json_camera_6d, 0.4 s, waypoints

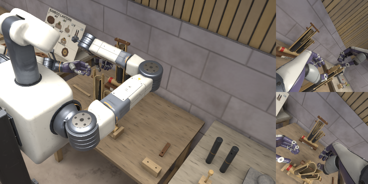R -189 -125 1248, -10 75 65, 56 -50 66, 15, tips 15 32 124, 21 61 125, 4 62 125, -12 63 122, -28 64 109. L -286 -112 1318, 78 49 -40, -62 46 -64, 30, tips 15 -24 125, 21 -69 125, 3 -69 125, -12 -69 122, -28 -72 110. Base. Camera 1133, 10 -75 -65
{"right": {"position": [-0.189, -0.125, 1.248], "rotation": [-0.822, -0.430, 0.374, 0.562, -0.501, 0.658], "gripper": 0.015, "thumb": [0.015, 0.032, 0.124], "index": [0.021, 0.061, 0.125], "middle": [0.004, 0.062, 0.125], "ring": [-0.012, 0.063, 0.122], "little": [-0.028, 0.064, 0.109]}, "left": {"position": [-0.286, -0.112, 1.318], "rotation": [0.133, -0.741, -0.658, -0.617, 0.458, -0.640], "gripper": 0.030, "thumb": [0.015, -0.024, 0.125], "index": [0.021, -0.069, 0.125], "middle": [0.003, -0.069, 0.125], "ring": [-0.012, -0.069, 0.122], "little": [-0.028, -0.072, 0.110]}, "base": [0.000, 0.000, 0.000]}

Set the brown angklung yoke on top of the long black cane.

{"right": {"position": [-0.187, -0.141, 1.232], "rotation": [-0.821, -0.430, 0.375, 0.562, -0.501, 0.658], "gripper": 0.015, "thumb": [0.015, 0.032, 0.124], "index": [0.021, 0.061, 0.125], "middle": [0.003, 0.062, 0.125], "ring": [-0.013, 0.063, 0.122], "little": [-0.028, 0.064, 0.109]}, "left": {"position": [-0.314, -0.129, 1.332], "rotation": [0.133, -0.741, -0.658, -0.617, 0.457, -0.640], "gripper": 0.030, "thumb": [0.015, -0.025, 0.124], "index": [0.021, -0.069, 0.125], "middle": [0.003, -0.069, 0.125], "ring": [-0.012, -0.070, 0.122], "little": [-0.028, -0.072, 0.110]}, "base": [0.000, 0.000, 0.000]}
